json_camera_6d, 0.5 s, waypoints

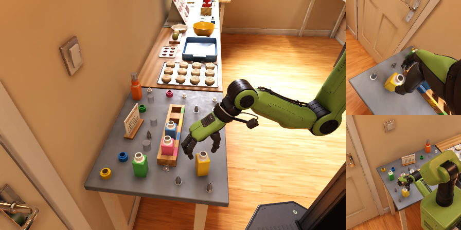R 93 117 704, 2 76 65, -98 15 -16, 62, tips 15 9 124, 24 85 125, 7 85 125, -10 40 66. Base. Camera 657, -2 -76 -65
{"arm": {"position": [0.093, 0.117, 0.704], "rotation": [0.219, 0.633, -0.742, -0.976, 0.155, -0.155], "gripper": 0.062, "thumb": [0.015, 0.009, 0.124], "index": [0.024, 0.085, 0.125], "middle": [0.007, 0.085, 0.125], "ring": [-0.010, 0.040, 0.066]}, "base": [0.000, 0.000, 0.000]}

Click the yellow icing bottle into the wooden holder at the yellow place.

{"arm": {"position": [0.095, 0.145, 0.728], "rotation": [0.219, 0.632, -0.743, -0.976, 0.154, -0.157], "gripper": 0.044, "thumb": [0.015, 0.017, 0.124], "index": [0.024, 0.074, 0.125], "middle": [0.007, 0.076, 0.125], "ring": [-0.010, 0.041, 0.065]}, "base": [0.000, 0.000, 0.000]}
